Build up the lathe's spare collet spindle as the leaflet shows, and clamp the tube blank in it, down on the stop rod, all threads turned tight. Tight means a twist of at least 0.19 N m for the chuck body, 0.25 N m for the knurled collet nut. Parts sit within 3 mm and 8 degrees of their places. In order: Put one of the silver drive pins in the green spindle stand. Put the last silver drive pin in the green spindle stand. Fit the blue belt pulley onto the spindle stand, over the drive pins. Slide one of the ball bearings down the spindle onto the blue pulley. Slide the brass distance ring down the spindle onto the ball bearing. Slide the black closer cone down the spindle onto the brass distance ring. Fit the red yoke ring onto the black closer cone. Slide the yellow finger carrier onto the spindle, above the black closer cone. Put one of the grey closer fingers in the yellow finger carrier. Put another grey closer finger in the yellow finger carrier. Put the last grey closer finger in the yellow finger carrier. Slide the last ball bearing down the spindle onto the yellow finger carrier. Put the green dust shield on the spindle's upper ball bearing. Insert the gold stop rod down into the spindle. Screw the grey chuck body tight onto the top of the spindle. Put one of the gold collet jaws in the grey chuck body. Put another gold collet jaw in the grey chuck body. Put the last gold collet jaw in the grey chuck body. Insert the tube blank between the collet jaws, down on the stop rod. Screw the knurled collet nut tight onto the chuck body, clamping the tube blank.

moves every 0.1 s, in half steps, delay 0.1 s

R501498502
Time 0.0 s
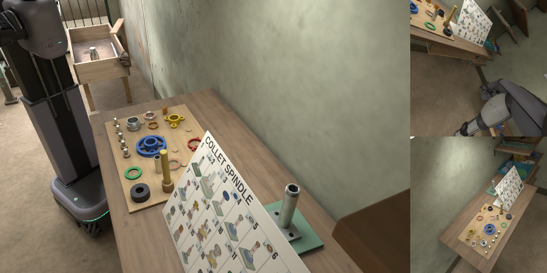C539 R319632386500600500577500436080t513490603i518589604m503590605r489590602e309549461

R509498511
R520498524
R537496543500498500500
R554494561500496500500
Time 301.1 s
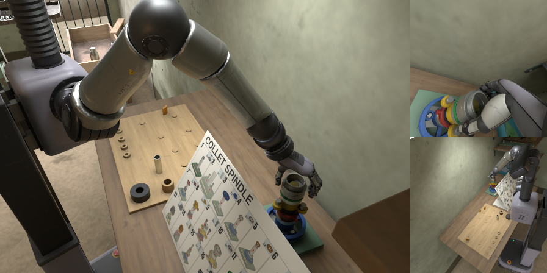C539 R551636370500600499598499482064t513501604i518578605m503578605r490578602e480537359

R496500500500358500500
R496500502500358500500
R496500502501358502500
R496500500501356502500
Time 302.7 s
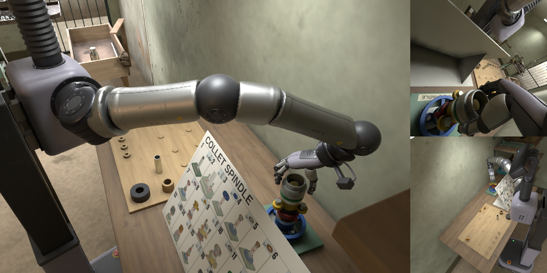C539 R551636370500600501412500547064t513501604i518578605m503578605r490578602e503571365

R496498502
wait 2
R496498502500502500500t500505500i500495500m500495500r500495500
R498498501500504500500
R498498501500514500500t500505500m500495500r500495500
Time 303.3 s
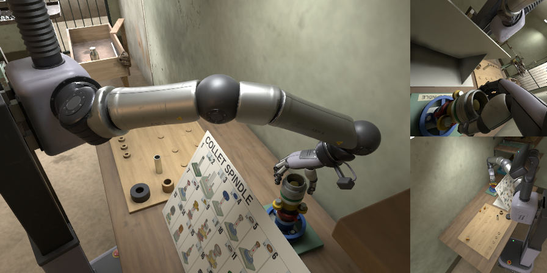C539 R551636370500600501411500547063t513501604i518577605m503577605r490577602e503571365

R497498499500526500500t500505500i500495500m500495500r500495500
R496498500500560500500t500505500i500495500m500495500r500495500e482470469
R496498500500596500500t501500500m500495500r500495500
R496498500500622500500t501501500i499500500m501500500r500496500
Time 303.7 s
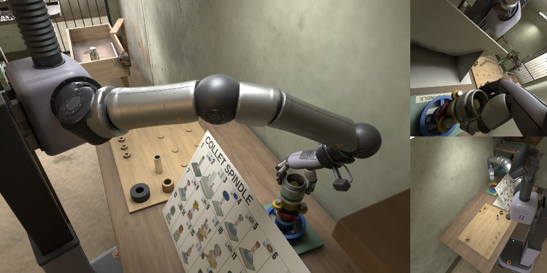C539 R551636370500600501419500558053t512506604i518572605m503571605r490570602e502569363

R496498500500634500500t501510500i499496500m500499500r500497500
R496498502500638500500t502519498i499491499m500497499e438420444
R497498503500638500500t502524497i499487499m500494499
R497498503500638500500m500493499
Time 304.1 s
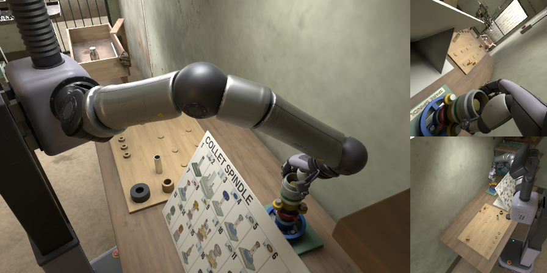C539 R551636370501600500475500597051t511507604i518571605m503570605r490566602e494558352

R497496503502638499500t503523497i500487499m500492499r500498500e443420504
R497498503502638499500
R498498501500640500500t504524497m500493499e455434531
R496498502498640501500m500494499
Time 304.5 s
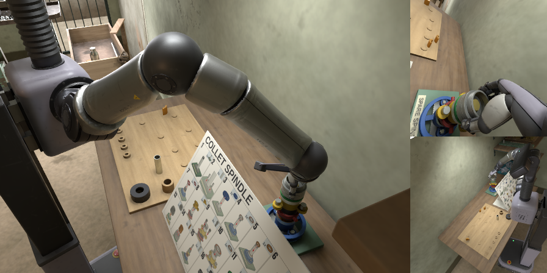C539 R551636370501600501550499586050t511507604i518570605m503569605r490565602e484545351

R496498502498638501500
R496498502498638501500
R496498502498636501500e501476565
R497496503500638500500e516476620
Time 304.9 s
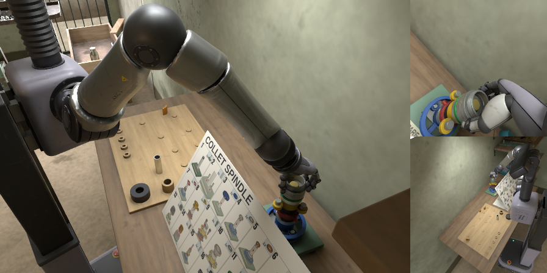C539 R551636370500600500597500526049t511508604i518570605m503569605r490564602e479538355

R500496504499636498500
R500498504499638498500
R498498505499636498500
R498498505500638500500
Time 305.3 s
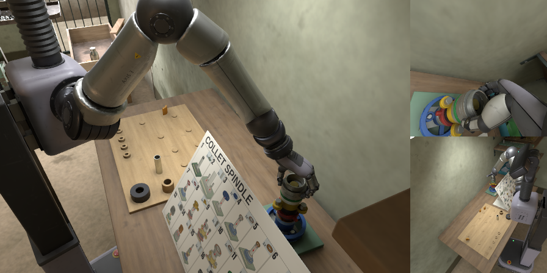C539 R551636370500600500587500451049t512508605i518570605m503570605r490564602e482535373

R498498505501632502500
R497498503501612502500
R497498503501586502500t509522497m500493499r500497500
R497498503500558500500t511522497i497487498
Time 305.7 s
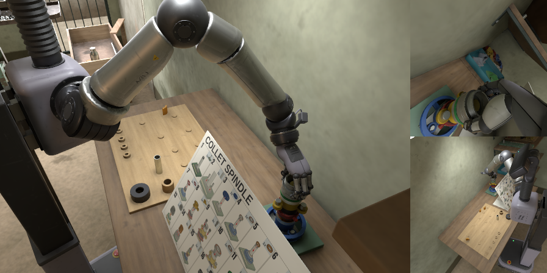C539 R551636370500600500532500405048t506509604i520570606m503570605r490565602e488541380

R497498503500538500500t516522497i496486498
Rt517521497r500501500
Rt518521497r500502500
Rt519522497m500492499
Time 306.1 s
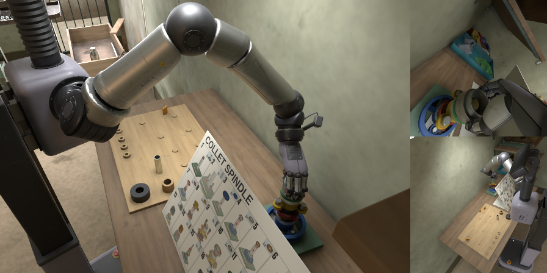C539 R550636370499600499506499400047t503510604i520570605m503570605r490562602e491545381

hold
Rt517521497i498485499m500496499r500499500
hold
R511498504501514497500
R511498504501538497500
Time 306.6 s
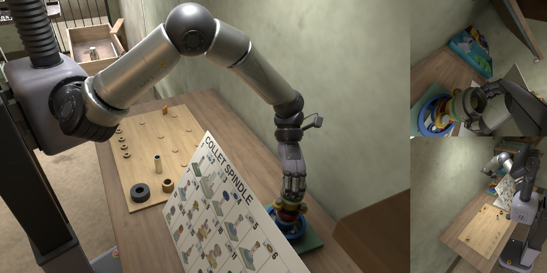C539 R549636370499600499505499400045t507511604i518570605m503567605r490563602e491545381

R511498504501548497500
R512498503502538499500
R509498500500520500500
hold
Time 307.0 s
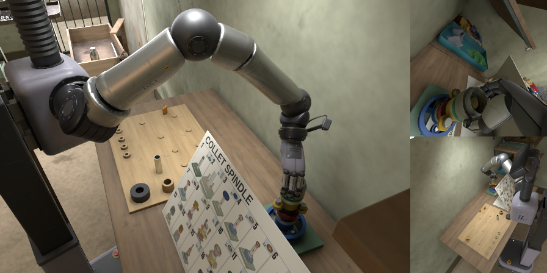C539 R549636370499600500485499401046t508511604i518571606m503567605r490563602e494548382

hold
hold
R509496500t512516498i498488498m500497499r500501500
R509494500t505505500i499496500m500499500r500501500
R509492500t500499500i500501500m500501500
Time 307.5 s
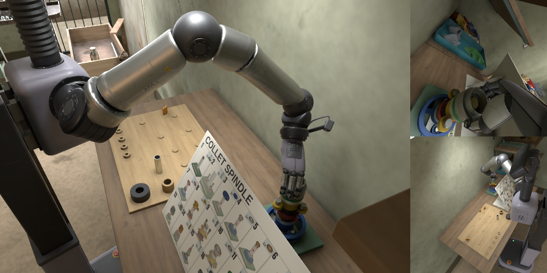C539 R549636370499600499482499402046t507511604i518571605m503567605r490563602e494549382

R507488501t501498500i500502500m500502500r500502500
R506480499t502497500i500503500m500503500r500503500
R503468501t502497500i500504500m500504500r500505500
R500452500t504491500i500508500m501508500r500513500
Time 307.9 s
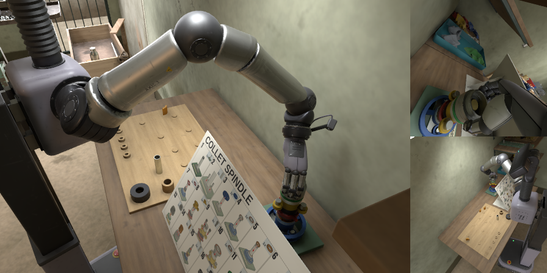C539 R551635370499600500481499402053t506507604i518574606m502571605r490565602e494548381

R498440501t505492500i500506500m501508500r500512500
R498442501t505495501i500501500m501505500
R498452501t503500501m500501500
R498470501t501501500m500499500
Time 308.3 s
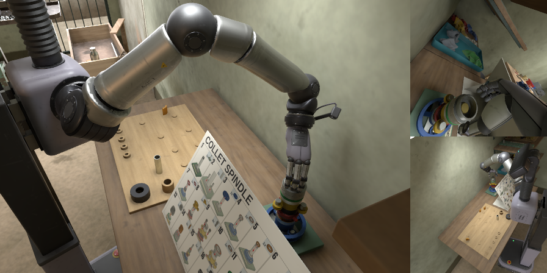C539 R551626370499600500482500402067t511499604i518579606m503579605r490577602e491545380

R498482501t501501500
hold
Ri499499500
hold
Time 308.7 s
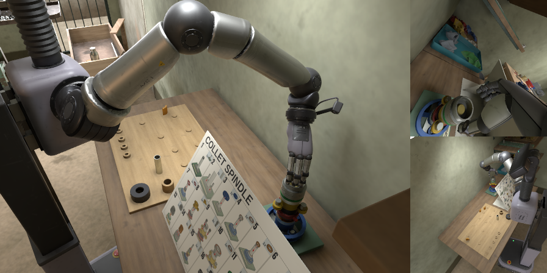C539 R551623370499600500482500402065t513501605i518578606m503578605r490578602e490543379

hold
hold
hold
R498500501
hold
R498500501
R498500501
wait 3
Ri500501500m500499500
Rt500498500i499504500m500488498r500494500
Rt500494500i497508500m501472486r500473492
Rt500490499i496510498m502463468r501458472
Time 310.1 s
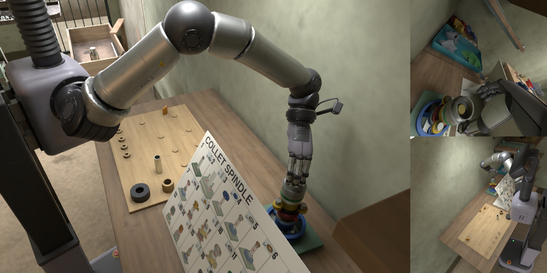C539 R551624370499600500482500402064t513500605i517579606m503576605r490577602e490544379

Rt500491498m502471464r502463458
Rt500494499r502481464
hold
Rm500498494r501499493
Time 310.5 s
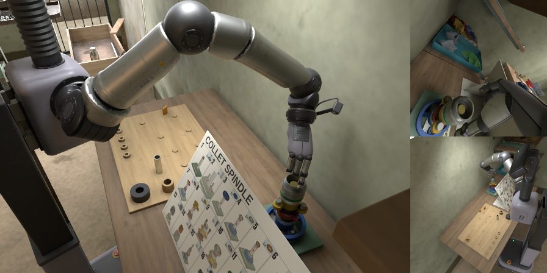C539 R551624370499600500482500402060t513490603i513588604m505538569r491534564e490544379

Rm500499495r500500496
hold
Rm500500498
R496496502500498500500t500510501i499489501
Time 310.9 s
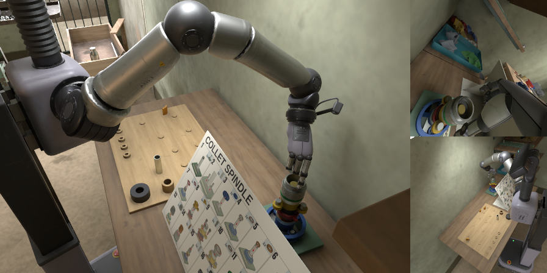C539 R551624370499600500482500402060t512489603i513589604m505536563r492533556e490544379

R495488504500488500500t500517501i499482501
R493480510500476500500
R489474516500460500500t500512500i500486500e468466497
R485474524500448500500t500513500i500486500e459460496
